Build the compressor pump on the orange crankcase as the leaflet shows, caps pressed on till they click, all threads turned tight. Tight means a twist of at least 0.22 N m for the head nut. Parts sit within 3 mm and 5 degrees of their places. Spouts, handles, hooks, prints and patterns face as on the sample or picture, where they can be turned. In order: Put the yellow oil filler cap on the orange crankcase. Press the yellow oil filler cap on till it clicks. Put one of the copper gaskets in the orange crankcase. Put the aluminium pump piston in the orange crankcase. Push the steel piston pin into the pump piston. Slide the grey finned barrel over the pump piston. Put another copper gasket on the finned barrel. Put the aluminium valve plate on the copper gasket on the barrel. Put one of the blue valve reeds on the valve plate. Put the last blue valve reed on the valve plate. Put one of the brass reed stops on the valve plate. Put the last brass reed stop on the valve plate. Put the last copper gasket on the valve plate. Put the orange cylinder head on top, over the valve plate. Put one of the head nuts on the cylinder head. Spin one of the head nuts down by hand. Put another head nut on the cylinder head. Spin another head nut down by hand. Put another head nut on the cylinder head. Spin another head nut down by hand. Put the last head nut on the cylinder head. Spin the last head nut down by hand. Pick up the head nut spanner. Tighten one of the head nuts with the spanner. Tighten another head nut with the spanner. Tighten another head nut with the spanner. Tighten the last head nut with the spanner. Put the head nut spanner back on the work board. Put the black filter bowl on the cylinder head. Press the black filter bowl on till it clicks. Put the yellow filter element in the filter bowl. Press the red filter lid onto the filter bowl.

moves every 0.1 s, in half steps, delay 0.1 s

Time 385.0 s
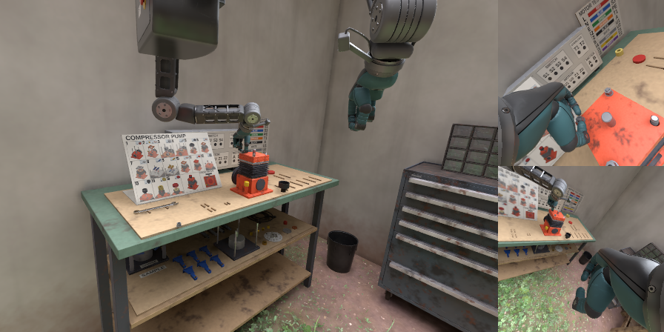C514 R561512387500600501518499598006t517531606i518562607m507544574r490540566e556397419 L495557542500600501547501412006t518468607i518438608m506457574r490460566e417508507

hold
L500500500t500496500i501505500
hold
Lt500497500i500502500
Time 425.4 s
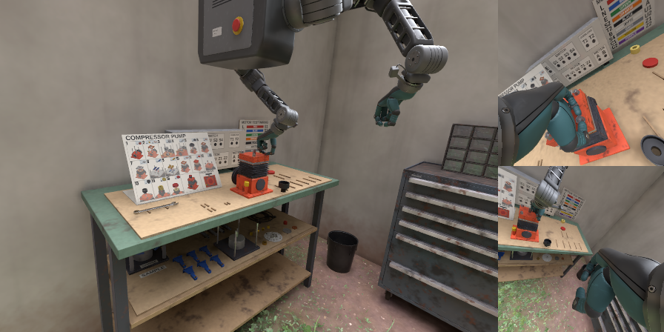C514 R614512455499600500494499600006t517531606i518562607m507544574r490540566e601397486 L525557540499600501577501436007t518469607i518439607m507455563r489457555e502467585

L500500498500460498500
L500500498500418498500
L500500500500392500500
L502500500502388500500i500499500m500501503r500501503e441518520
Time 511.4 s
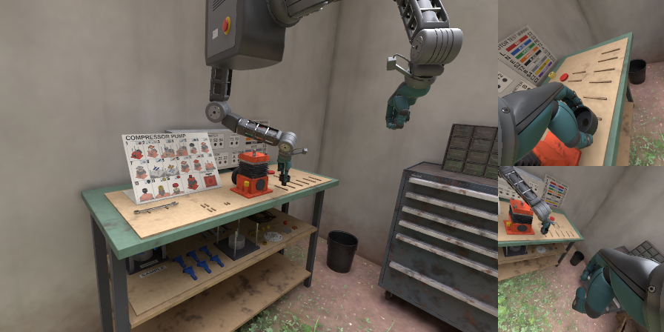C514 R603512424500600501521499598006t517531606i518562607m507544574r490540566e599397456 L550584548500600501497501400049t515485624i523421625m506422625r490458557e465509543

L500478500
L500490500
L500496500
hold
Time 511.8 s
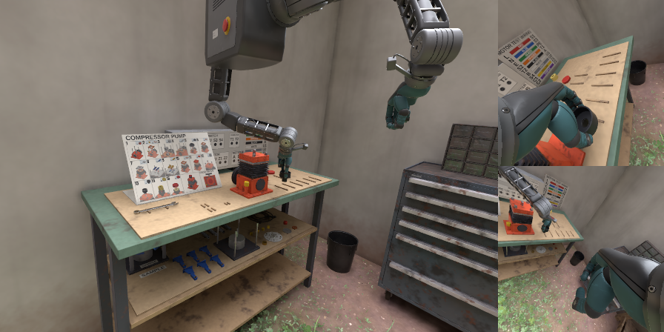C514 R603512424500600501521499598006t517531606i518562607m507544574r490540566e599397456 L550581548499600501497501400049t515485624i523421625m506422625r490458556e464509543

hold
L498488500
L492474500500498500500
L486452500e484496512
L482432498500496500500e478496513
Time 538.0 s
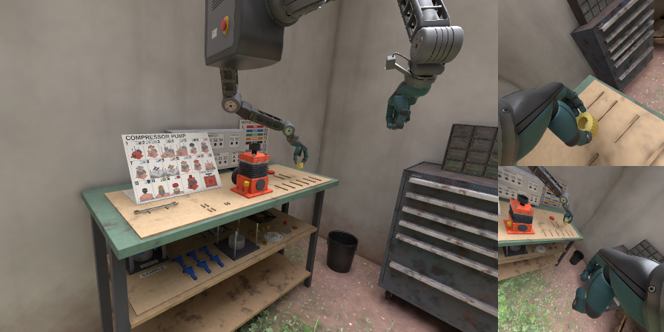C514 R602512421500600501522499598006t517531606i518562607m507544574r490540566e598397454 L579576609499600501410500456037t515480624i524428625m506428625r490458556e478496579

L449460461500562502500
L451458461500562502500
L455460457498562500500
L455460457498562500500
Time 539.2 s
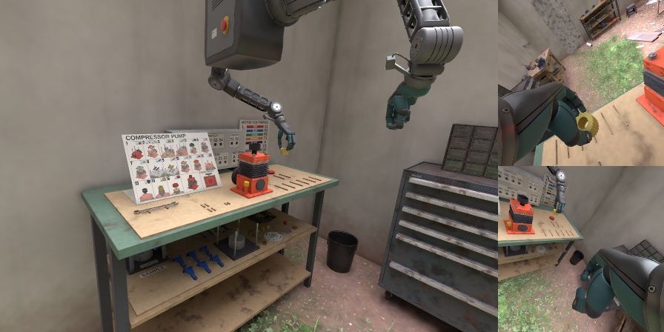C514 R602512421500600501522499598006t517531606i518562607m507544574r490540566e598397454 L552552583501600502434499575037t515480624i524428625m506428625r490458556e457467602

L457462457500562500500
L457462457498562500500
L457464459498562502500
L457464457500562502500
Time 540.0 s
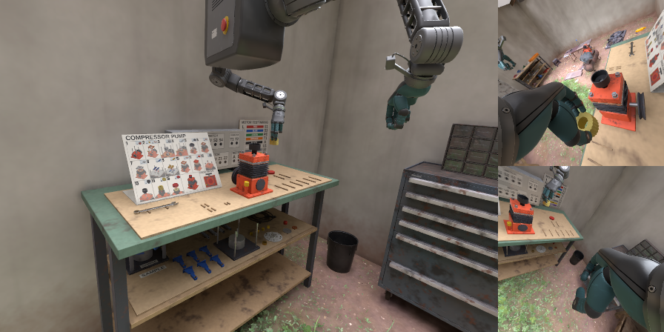C514 R602512421500600501522499598006t517531606i518562607m507544574r490540566e598397454 L535538566502600501515498599037t515480624i524428625m506428625r490458556e458463605

L457468457500562500500
L457468457500560500500t502491499i499503500r499499500
L457470457500560502500e522504503
L457470457500560502500
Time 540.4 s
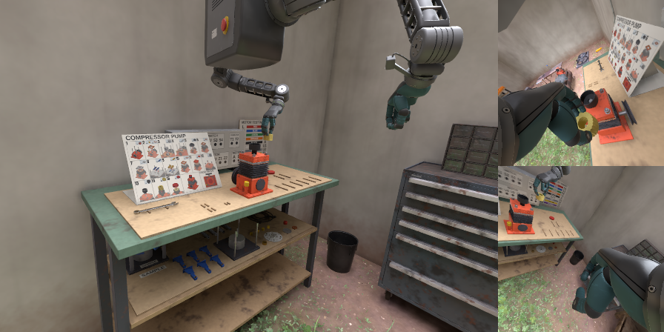C514 R602512421500600501522500598006t517531606i518562607m507544574r490540566e598397454 L526531557502600501555498584037t516480624i524428625m506428625r490457556e461463605

L459472457500560502500
L457480457500560500500
L459502457500562500500
L459524459500560500500
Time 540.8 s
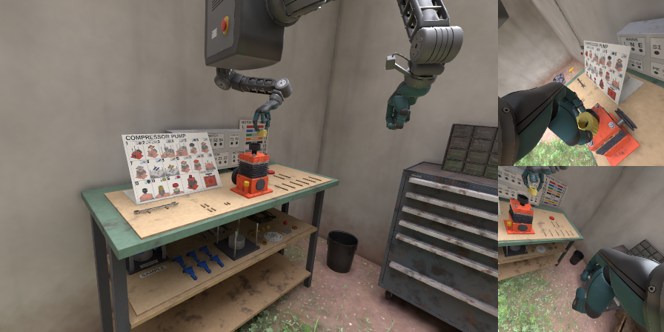C514 R602512421500600501522499598006t517531606i518562607m507544574r490540566e598397454 L516527547502600501588498548037t517480625i524428626m506428625r489457556e467467604

L465534463500550502500t499492498i500504499
L473530473500536502500
L484518486500520500500
hold
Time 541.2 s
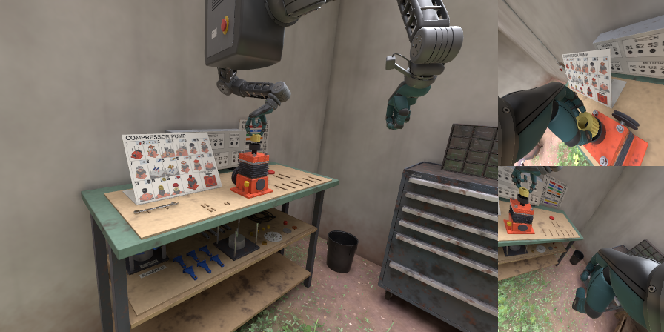C514 R602512421500600501522500598006t517531606i518562607m507544574r490540566e598397454 L511533541502600500597498522037t516480624i524428625m506428625r489457556e470473601

hold
hold
L504502496512500504500e524508497
L504506492522500507500e546512493
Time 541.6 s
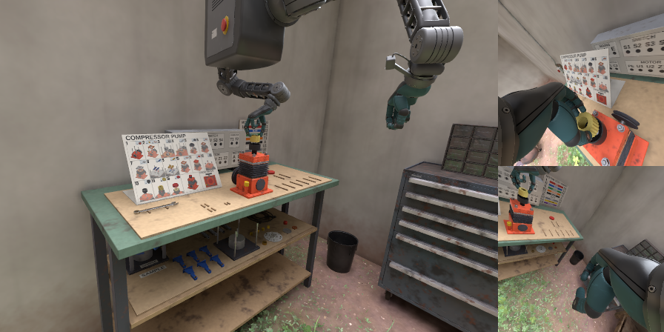C514 R602512421500600501522499598006t517531606i518562607m507544574r490540566e598397454 L511533541502600501597498522037t516480624i524428625m506428625r489457556e470473601

L506508488524500507500e550514489
L502508494520498505500e538512491
L500508496512498502500e526504497
L500508498e516496502
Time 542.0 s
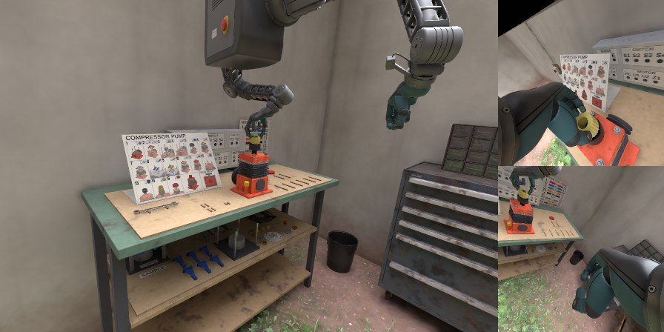C514 R602512421500600501522500598006t517531606i518562607m507544574r490540566e598397454 L511534540498599516597499523037t516480624i524428625m506428625r489457556e479476599

L500506498e512492502
L500506496e512492502
L502506496e512494502
L500506496e512494502
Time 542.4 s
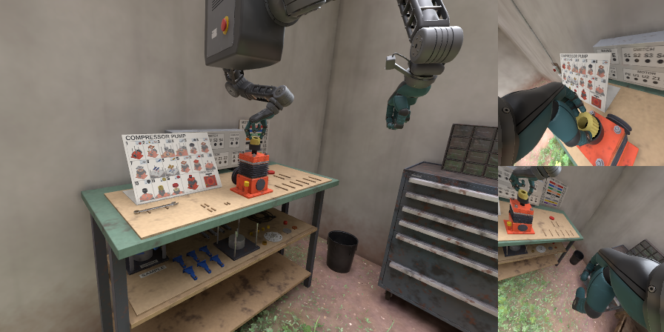C514 R602512421500600501522499598006t517531606i518562607m507544574r490540566e598397454 L512536539497599517597499523037t516480624i524428625m506428625r489457556e482474599

L500506498498500500500e508490504
L500506502494500500500e504486508
L500506508488500498500e494476516
L498508510482500496500e479472519
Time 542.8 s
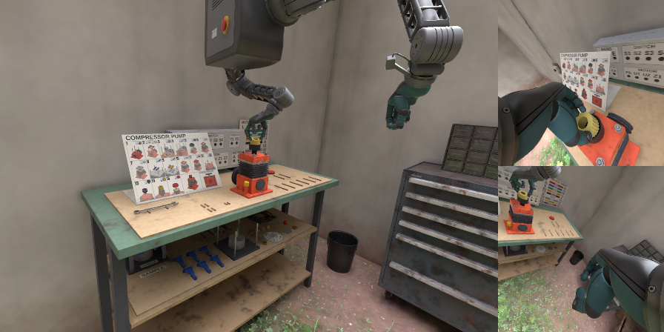C514 R602512421500600501522499598006t517531606i518562607m507544574r490540566e598397454 L512537539497599514597499523037t516480624i524428625m506428625r489457556e483473600

L496512512478500495500
L496516510480500495500
L498516506488500496500
L500514502
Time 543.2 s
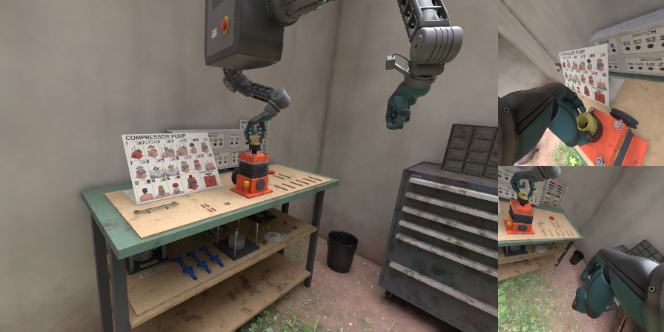C514 R602512421500600501522499598006t517531606i518562607m507544574r490540566e598397454 L511540541501600501597499523037t516480624i524428625m506428625r489457556e478468604

L500510500
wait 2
Lt500496500i500502500m500502500
Lt500500501i500501500m500501500
Lt500502500i500498500m500498500
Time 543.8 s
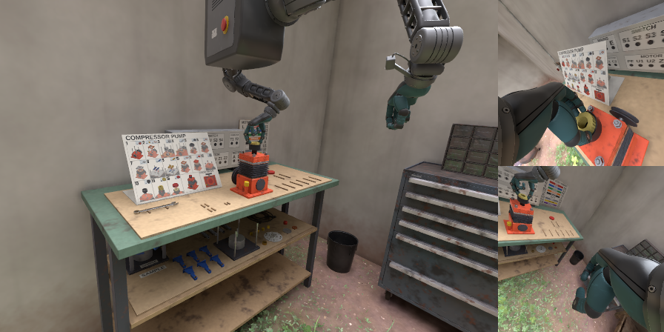C514 R602512421500600501522499598006t517531606i518562607m507544574r490540566e598397454 L511541541501600500597499522037t516480624i524428625m506428625r489457556e477468604

Lt500503500i500496500m500496500
Li500496500m500496500
hold
hold
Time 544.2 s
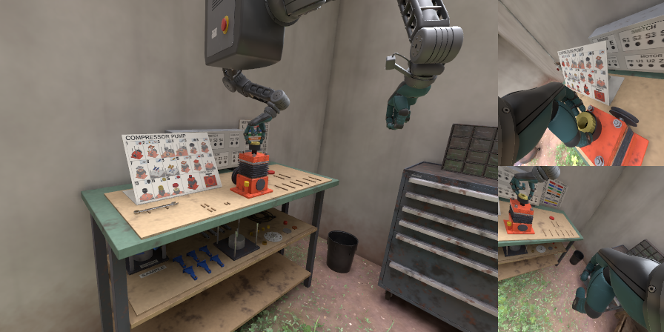C514 R602512421500600501522499598006t517531606i518562607m507544574r490540566e598397454 L511541541501600500597499522045t516484624i524424625m506425625r489457556e477468604

Lm500497501
L500496500
L500486500
L500472500i500499500r500501502
L500460500r501502506
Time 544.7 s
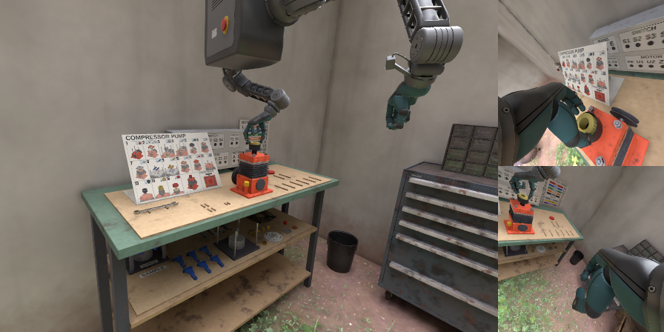C514 R602512421500600501522499598006t517531606i518562607m507544574r490540566e598397454 L511539541502600500597498522046t516484624i524424625m506422626r489457556e477468604

L500458500r501503507
L500466500i499499500r500502506
L500478500r500501504
Lt499500500r500500503
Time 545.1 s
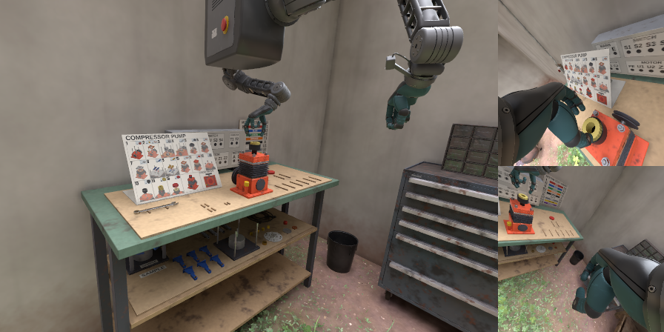C514 R602512421500600501522499598006t517531606i518562607m507544574r490540566e598397454 L511532541502600500597498523047t516484624i524423625m506422626r490460564e477465605

hold
hold
L504498508500492500500t500509500i500490500m500490500
L507496520500482500500
L515492540500466500500
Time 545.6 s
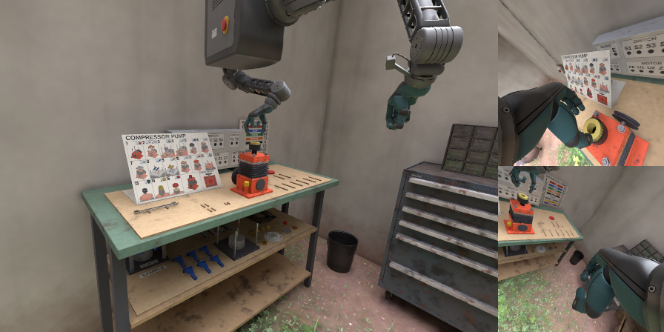C514 R602512421500600501522500598006t517531606i518562607m507544574r490540566e598397454 L511531541502600500597498524051t515486625i523420626m507420626r490460566e476464606

L521488557500452500500t500503500
L524488567502442500500
L526492571502440500500
L524506569500440500500
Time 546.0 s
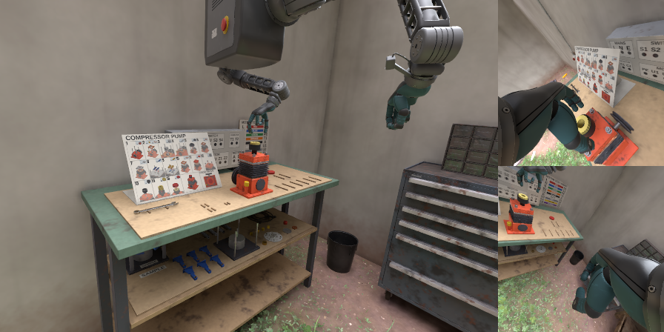C514 R602512421500600501522499598006t517531606i518562607m507544574r490540566e598397454 L515529552501600501585498552066t515494625i523413625m507412626r490460566e468457609

L522522571500440498500
L522538569500438500500
L522548569500438500500
L522554569500440500500
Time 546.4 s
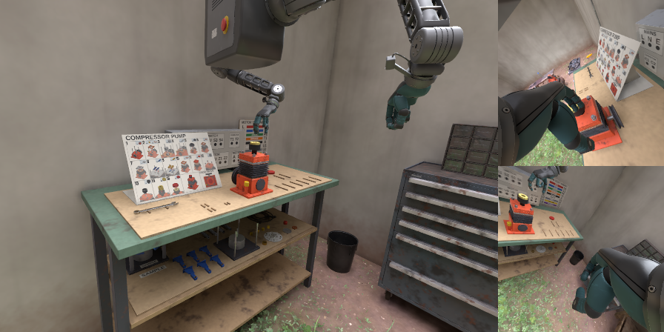C514 R602512421500600501522499598006t517531606i518562607m507544574r490540566e598397454 L520533566501600502555498583066t515494625i523413625m507412626r490460566e459450609

L520556569500440498500
L522556571500440498500
L522558571500440500500
L522560569500440500500
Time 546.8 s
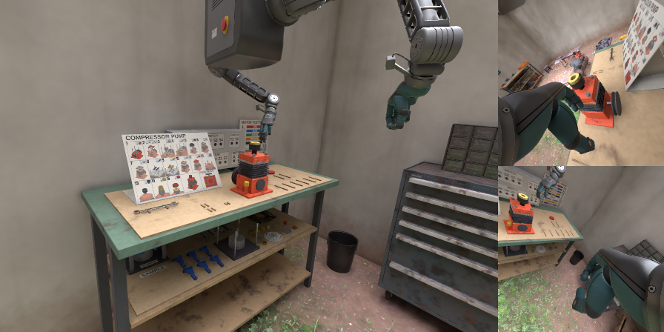C514 R602512421500600501522499598006t517531606i518562607m507544574r490540566e598397454 L524544580500600501516499599066t515494625i523413625m507412626r490460566e456450609

L522560569500438500500
L520560569502438500500e506514498
L522560569502440498500
L522560569502440498500
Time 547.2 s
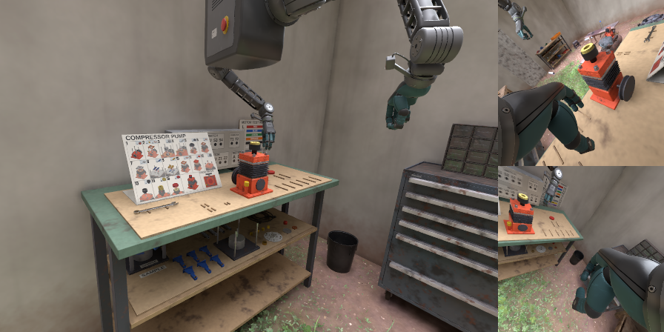C514 R602512421500600501522499598006t517531606i518562607m507544574r490540566e598397454 L528556594499600501472499596066t515494625i523413625m507412626r490460566e457453608

L520560569500440498500
L522562569500440500500
L522560569500438500500
L522560569500438500500
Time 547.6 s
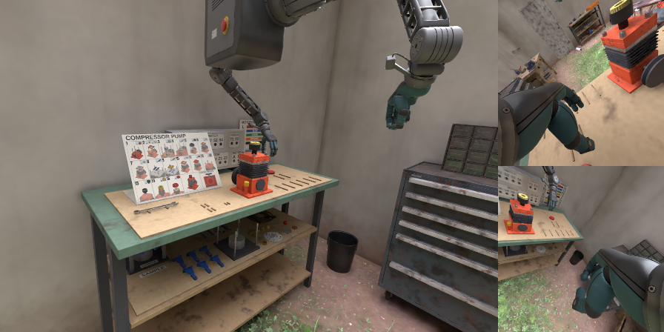C514 R602512421500600501522499598006t517531606i518562607m507544574r490540566e598397454 L533570611499600500431499572066t515494625i523413625m507412626r490460566e460462606

L520560569502440498500
L522562569502440498500
L522560567502440500500
L522554561500446500500
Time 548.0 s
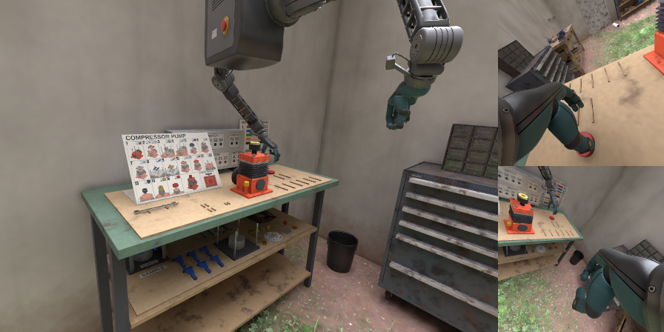C514 R602512421500600501522500598006t517531606i518562607m507544574r490540566e598397454 L537581623500600500409500541066t515494625i523413625m507412626r490460566e463469602

L521546553500456498500
L513534536502468498500
L507522522502478500500
L504510512502488500500
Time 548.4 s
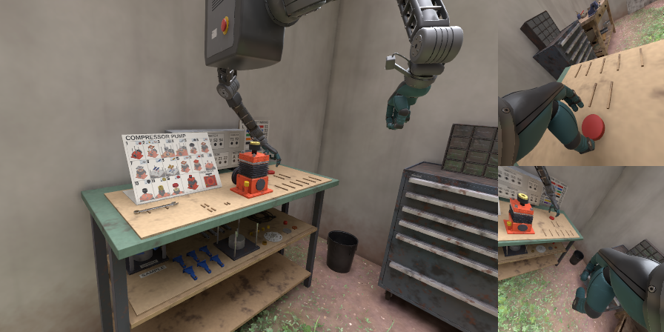C514 R602512421500600501522500598006t517531606i518562607m507544574r490540566e598397454 L540591634500600500400500508066t515494625i523413625m507412626r490460566e471479596

hold
hold
L500500498500500500500
hold
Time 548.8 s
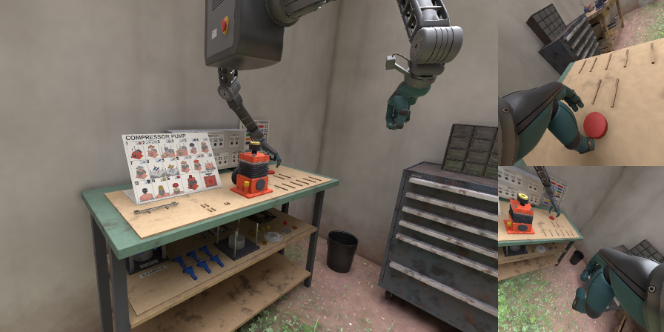C514 R602512421500600501522499598006t517531606i518562607m507544574r490540566e598398454 L541592635500600500400500504066t515494625i523413625m507412626r490460566e472480596

L500508494
L502518488
L502530484
L502534486
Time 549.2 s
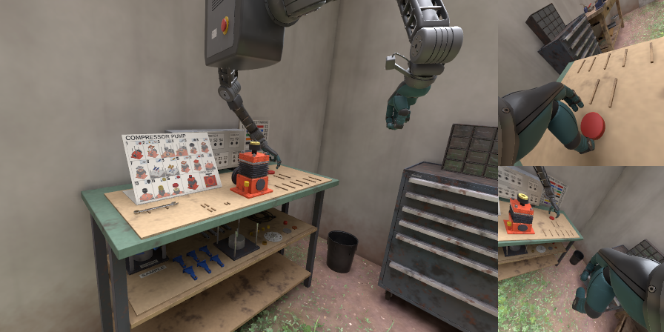C514 R602512421500600501522499598006t517531606i518562607m507544574r490540566e598398454 L541594633500600500400500504066t515494625i523413625m507412626r490460566e473481595

L502532494
L502526498
L502516500
hold
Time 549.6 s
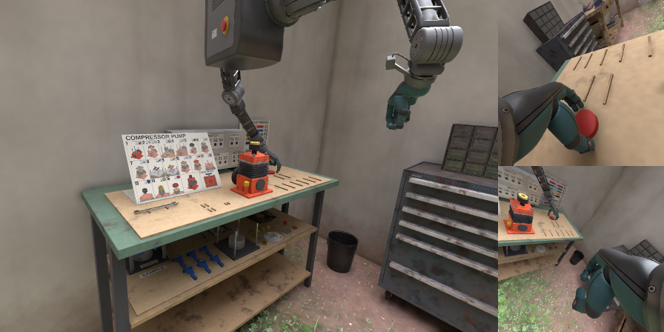C514 R602512421500600501522500598006t517531606i518562607m507544574r490540566e598398454 L541601632500600500400500504066t515494625i523413625m507412626r490460566e479487590

hold
L500500500
Lt500495500i500505500m500505500
hold
Li500505500m500505500
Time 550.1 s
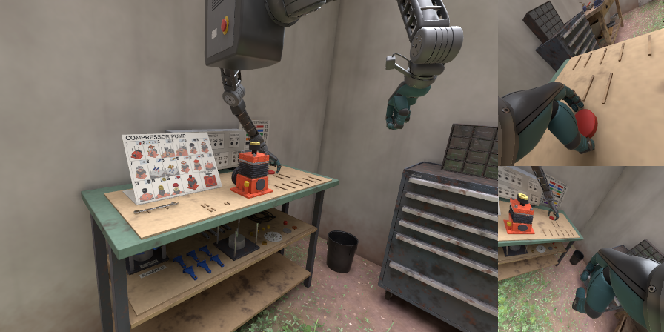C514 R602512421500600501522499598006t517531606i518562607m507544574r490540566e598398454 L541601632500600500400500504064t515493625i523414625m507413626r490460566e479487590

Lt500496500i500505500m500505500
Lt500496500i500505500m500505500
Lt500496500i500505500m500505500
Lt500501500i500505500m500501500
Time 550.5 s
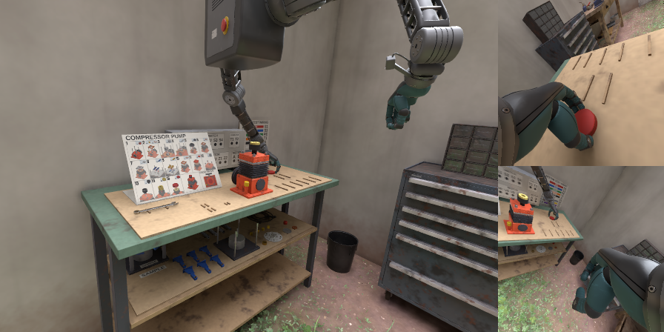C514 R602512421500600501522499598006t517531606i518562607m507544574r490540566e598398454 L541601632500600500400500504052t515488625i523421625m506420626r490460566e479487590

Lt500496500i500502500m500502499
Lt501487498i500504499m500506498r500499498
Lt502478497i499507499m500509498r500500497
Li499508499m500509498r500500497
Lt501479497i499511499m499512498r500500497
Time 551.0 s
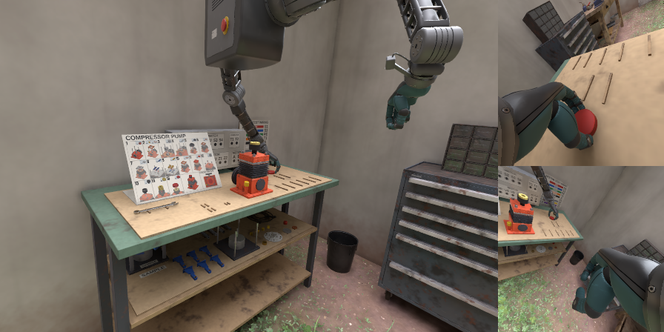C514 R602512421500600501522499598006t517531606i518562607m507544574r490540566e598398454 L541601632500600500400500504049t515486624i524422625m507422625r490459564e479487590

L500498500r500500497
L500492500r500500497
L500482502t501479496m500511497r500499497
L498468502
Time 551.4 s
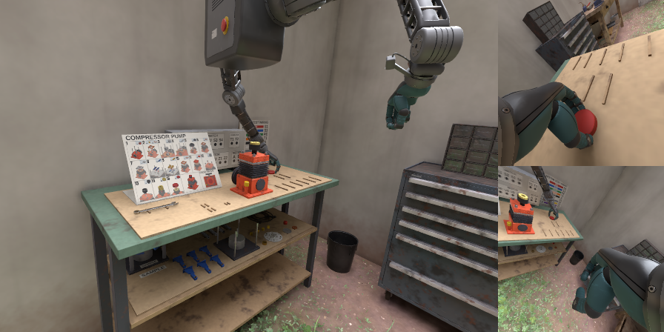C514 R602512421500600501522499598006t517531606i518562607m507544574r490540566e598398454 L541600632500600500400500504048t515486625i524423626m506422626r490460560e478486590

L498456500r500499497
L498450500
L500454500
L500466500r500499499
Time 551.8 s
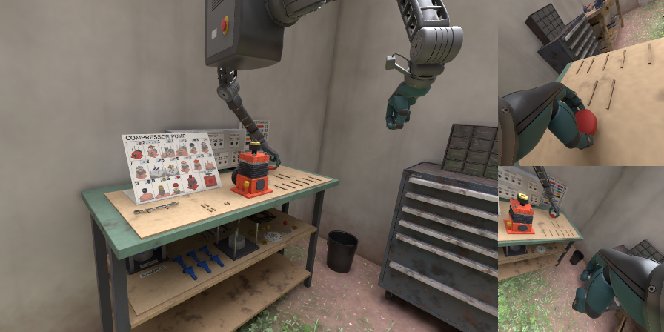C514 R602512421500600501522499598006t517531606i518562607m507544574r490540566e598398454 L541592632500600501400500504048t515486624i524423626m506422625r490458557e470480596

L500478498
hold
L500496500
hold
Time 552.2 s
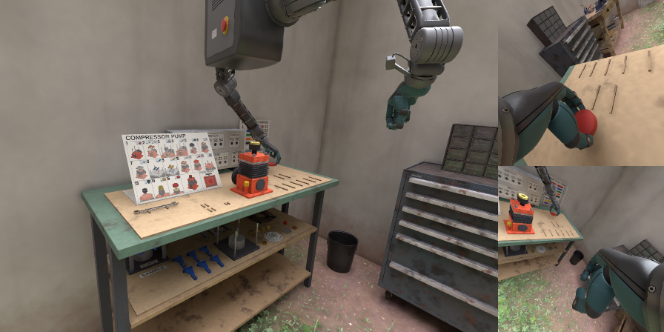C514 R602512421500600501522499598006t517531606i518562607m507544574r490540566e598398454 L541587632500600500400500504048t515486624i524423626m506422625r490457556e466475599

hold
L498492492500508500500
L495482480500518500500
L489466464500532500500
L481454451500546500500
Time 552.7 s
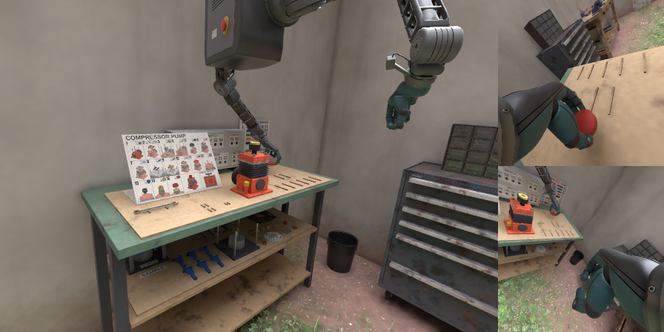C514 R602512421500600501522499598006t517531606i518562607m507544574r490540566e598398454 L541584630500600501401500512048t515486624i524423626m506422625r490457556e464472601

L480446441500556500500
L478442435500558500500
L480440433498560500500
L478440435498560500500
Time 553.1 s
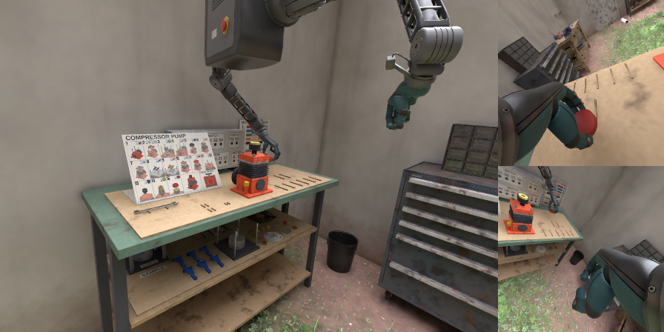C514 R602512421500600501522499598006t517531606i518562607m507544574r490540566e598398454 L536573617501600501413500549048t515486624i524423626m506422625r490457556e457463604

L480440435498560500500
L478440435498560500500
L478442433498560500500
L478444433500560500500
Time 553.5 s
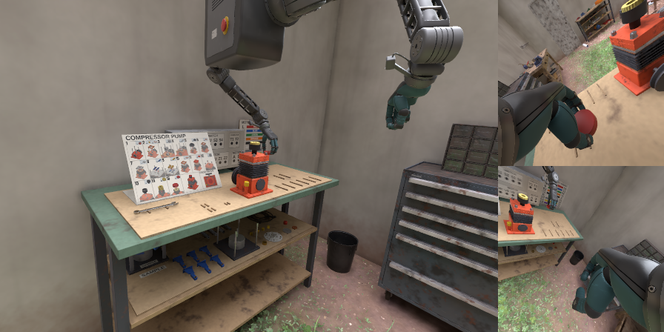C514 R602512421500600501522499598006t517531606i518562607m507544574r490540566e598398454 L532561604501600501441500581048t515486624i524423626m506422625r490457556e454456607

L478448433500560500500t500479496i499510498r500499500
L478448435498560502500
L478450433498560502500
L480450433500560500500e506484506
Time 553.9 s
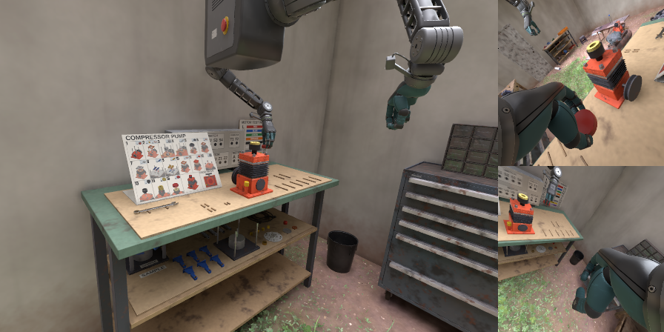C514 R602512421500600501522499598006t517531606i518562607m507544574r490540566e598398454 L528552592501600501474500597048t514486624i524423625m506422625r490457556e453452607

L478452433500560500500
L478450435498558502500
L478452433498558502500
L478452433500560500500
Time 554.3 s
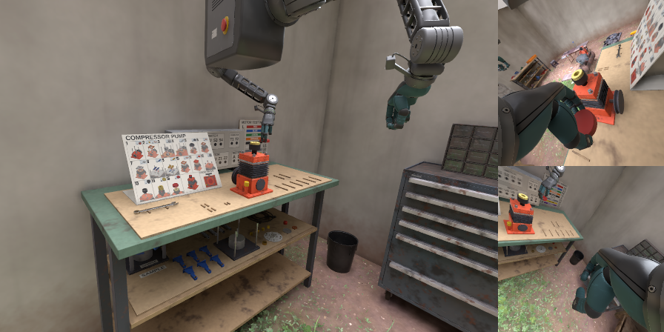C514 R602512421500600501522499598006t517531606i518562607m507544574r490540566e598397454 L524541579501600501516499599048t514487624i524423625m506422625r490456556e454450608

L480452433500560500500
L478452433500560502500
L478458433500558502500
L478468433500558502500
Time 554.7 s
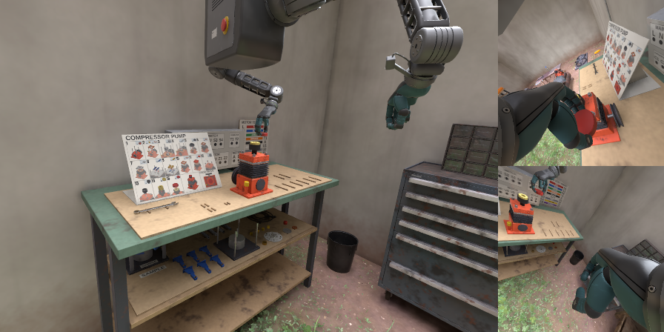C514 R602512421500600501522499598006t517531606i518562607m507544574r490540566e598397454 L519532565501600501555499583048t514487624i524423625m506422625r490456556e457452609

L478486435500560502500
L480504435498560500500
L478524433498558500500e555554481
L478538437500556502500e557556477
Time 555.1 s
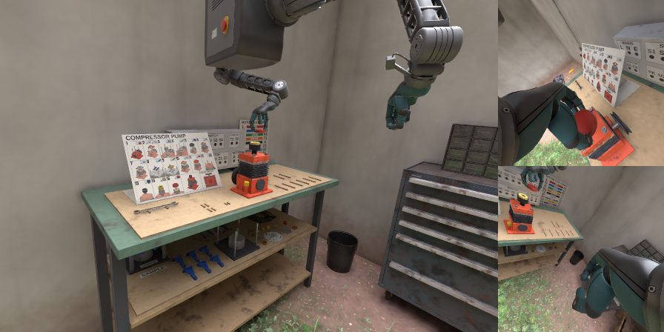C514 R602512421500600501522500598006t517531606i518562607m507544574r490540566e598397454 L514529550500600500587499549048t514487624i524423625m506422625r490456556e468463606

L483538452500544502500t502478497
L489528468500528500500
L494516484500514500500
L498506494
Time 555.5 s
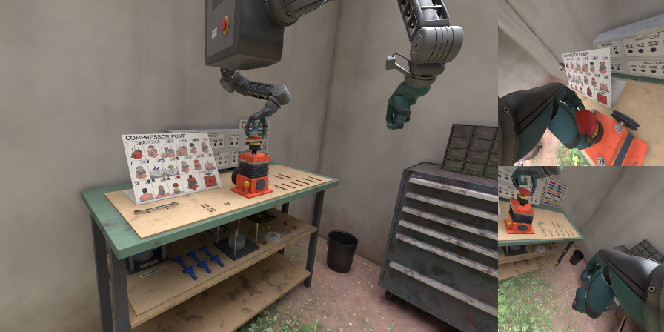C514 R602512421500600501522500598006t517531606i518562607m507544574r490540566e598397454 L511535542500600501597500524048t514487624i524423625m506423625r490456556e474469603

hold
hold
L500502500
L500504502
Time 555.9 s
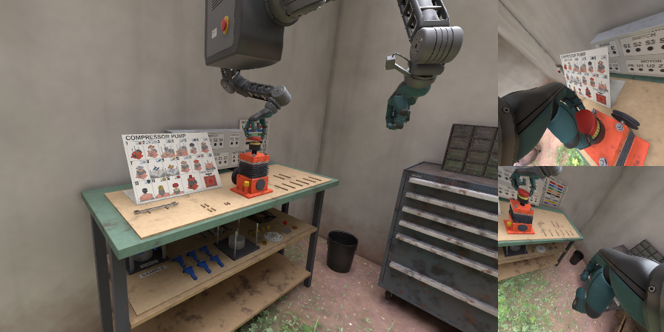C514 R602512421500600501522499598006t517531606i518562607m507544574r490540566e598397454 L511536541500600501598500522048t514487624i524423625m506423625r490456556e475470602

L498506502
L498508502
L500508500500500498500
L500508500
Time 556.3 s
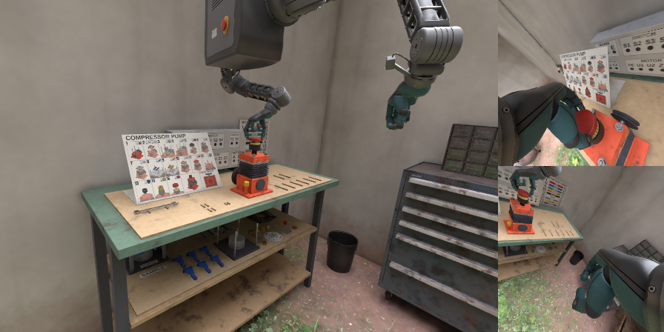C514 R602512421500600501522499598006t517531606i518562607m507544574r490540566e598397454 L511537541500600500598500522048t514487624i524423625m506423625r490456556e475470602

L500508500
L500508500
L500510500
L500512500
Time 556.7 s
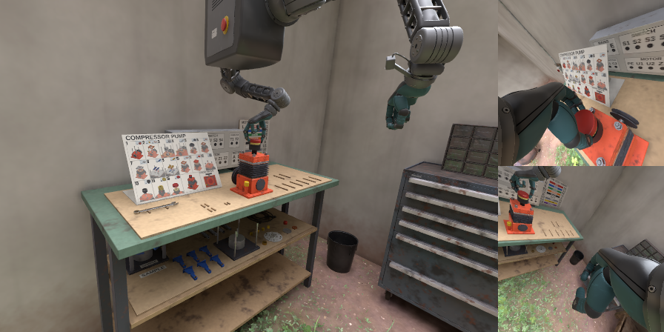C514 R602512421500600501522499598006t517531606i518562607m507544574r490540566e598397454 L511539541501600501597499522048t514487624i524423625m506423625r490456556e474471602

hold
hold
L500500500
hold
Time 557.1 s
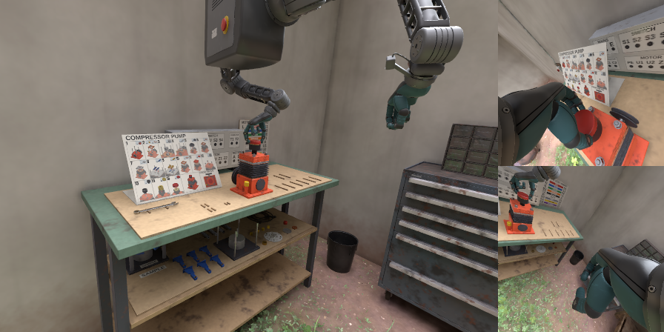C514 R602512421500600501522499598006t517531606i518562607m507544574r490540566e598397454 L511540541500600500598499522048t514487624i524423625m506423625r490456556e475471602

Lt503473495i498512498m500512497
L500504500t505461489i498518496m500518494r500501500
L500510500t505459488i498519496m500519494
L500512500t504458487i498521495m500521494
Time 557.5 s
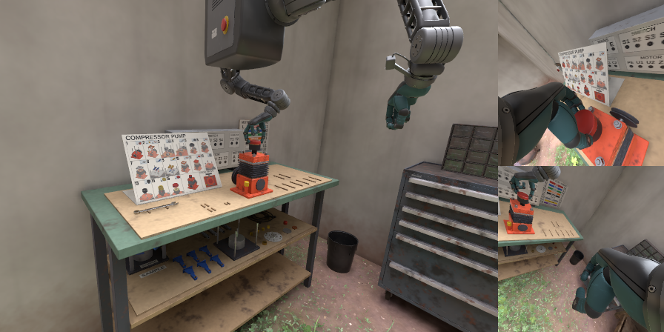C514 R602512421500600501522499598006t517531606i518562607m507544574r490540566e598397454 L511540541501600501598499522048t515486624i523424625m506423625r490457556e475471602

L500516500
hold
hold
hold
